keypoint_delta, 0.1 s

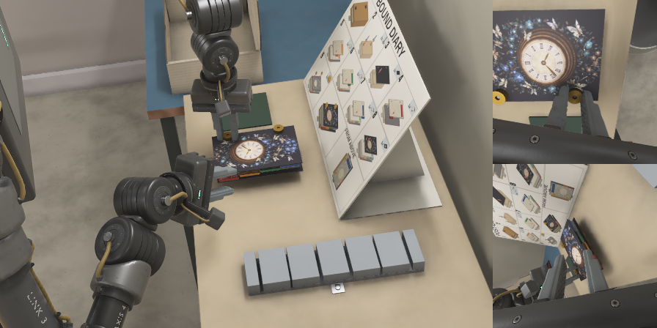R -121 960 966, 53 52 67, -23 85 -48, 25. L -132 1034 1177, 1 100 0, -99 1 13, 18. Base. Camera 1100, -6 69 72, 100 9 0

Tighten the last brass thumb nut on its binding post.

R500500500 L500500500518500499482500503 B500500500
